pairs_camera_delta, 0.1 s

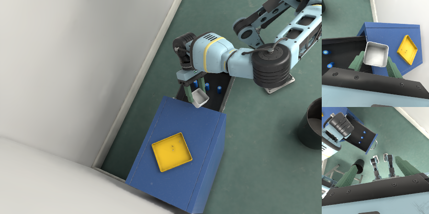R 139 -435 772, 22 39 90, -36 -82 44, 110. L 142 -47 966, 26 84 47, -75 48 -44, 59. Camera 1562, -22 -39 -90

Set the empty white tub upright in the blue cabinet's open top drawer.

R: position x=+0 y=+0 z=+0 | L: position x=+11 y=-11 z=+11 rotation rx=+1.7 ry=+9.0 rz=+0.5 grip=-5
